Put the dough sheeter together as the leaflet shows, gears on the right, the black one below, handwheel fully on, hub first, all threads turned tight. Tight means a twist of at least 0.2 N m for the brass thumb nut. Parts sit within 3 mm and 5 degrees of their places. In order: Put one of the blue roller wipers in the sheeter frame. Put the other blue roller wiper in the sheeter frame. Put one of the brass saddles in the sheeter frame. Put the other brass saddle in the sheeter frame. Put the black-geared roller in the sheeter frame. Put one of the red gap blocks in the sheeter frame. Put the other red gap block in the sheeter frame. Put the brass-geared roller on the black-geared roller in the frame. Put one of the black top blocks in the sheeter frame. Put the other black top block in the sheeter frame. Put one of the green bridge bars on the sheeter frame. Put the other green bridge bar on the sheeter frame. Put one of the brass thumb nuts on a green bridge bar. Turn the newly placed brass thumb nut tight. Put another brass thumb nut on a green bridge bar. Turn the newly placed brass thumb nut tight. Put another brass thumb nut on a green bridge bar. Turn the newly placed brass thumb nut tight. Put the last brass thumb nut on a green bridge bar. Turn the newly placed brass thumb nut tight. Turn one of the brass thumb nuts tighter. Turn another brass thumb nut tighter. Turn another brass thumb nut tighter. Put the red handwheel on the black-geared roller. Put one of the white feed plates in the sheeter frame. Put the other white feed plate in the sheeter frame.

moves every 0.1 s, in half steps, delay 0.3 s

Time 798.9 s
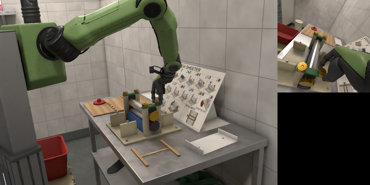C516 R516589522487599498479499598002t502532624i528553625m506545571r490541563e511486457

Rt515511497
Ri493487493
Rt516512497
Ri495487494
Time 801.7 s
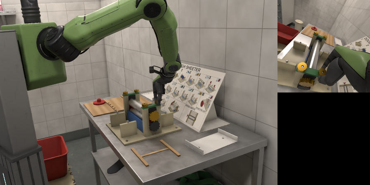C516 R516589522487599498479499598011t514526624i516560625m506544572r490540564e511486457

Rt503524492i497477489m500500497r500500497
Rt504529489i498474486m500500497
Rt506534487i504469483m500500497r500501497
Rt507538484i506466480m500500497
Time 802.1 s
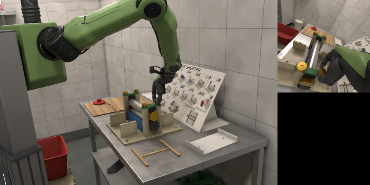C516 R516589522487599498479499598010t513526624i518559625m506544568r490540560e511486457

Rt508541480i507462476m500500497r500501498
Rt509542480i508462476m500501498r500501498
Rr500501499
R502500500m500501499r500502499
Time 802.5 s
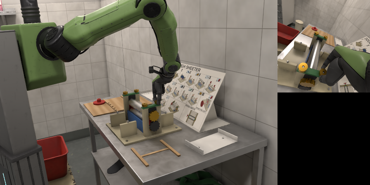C516 R515589522487599498479499598010t511527624i517558625m506544565r490541557e511486457

hold
hold
hold
R502500500
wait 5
R502500500500504500500
R502502502500506500500
hold
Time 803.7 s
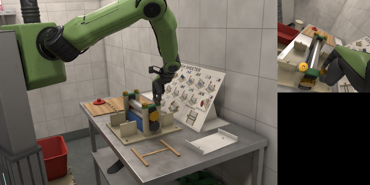C516 R515589522487599498479499598010t511527623i516559625m506545563r490544556e511486457

hold
Rt506529490i504473487
Rt502507499i501493498
Rt500499500i499501500
Rt500498500i499503500
Rt500498499i499504500
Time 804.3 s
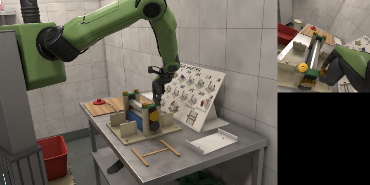C516 R515589522487599498481500598011t511526624i517558625m506545563r490544556e511486457

Rt501497499i500506500m500500501r500499501
Rt502492500i499513500m500499505r500498505
Rt503494501m500499506r500497506
Rt503497501i499508500m500500506r500498507
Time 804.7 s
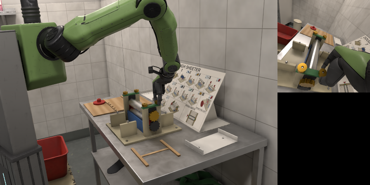C516 R516589522487599498482500598016t511523624i516562625m506545563r490543556e511486457

R498498498t502501501m500500506r500499505
Rm500499505r500500504
Rt501501500
Ri500501501m500500502
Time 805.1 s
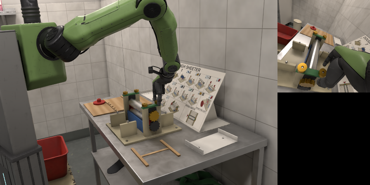C516 R516589522487599498482500598028t514517624i515574625m506544570r490540564e511486457

hold
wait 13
R497498495502494500500
R497498495502488500500
R497498495500490498500
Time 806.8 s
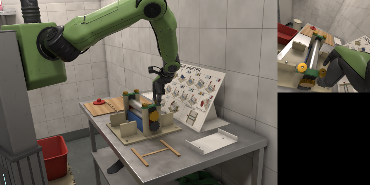C516 R516589522487599498482500598027t515518624i515576626m506544574r490540566e511486457

R499496494500490498500
R496496493502490500500
hold
R497498497500498500500
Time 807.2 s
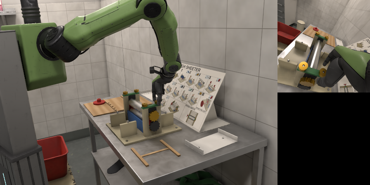C516 R515589522488599498475499597027t515518624i515576626m506544574r490540566e511486457

hold
hold
hold
hold
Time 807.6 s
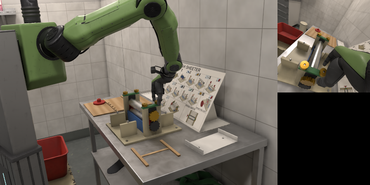C516 R515588521488599498471499596027t515518624i515576626m506544574r490540566e511486457

Rt500505500i500493500
hold
Rt500505500i500493499
Rt500504500i500493499
Rt500504500i500494500
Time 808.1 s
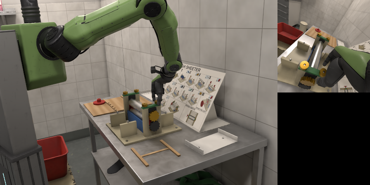C516 R515588521488599498471499596025t515519624i515574626m506544574r490540566e511486457

Rt500504500
Rt500504500i500496500
Rt500505500i501494500
Rt500506499i501493498
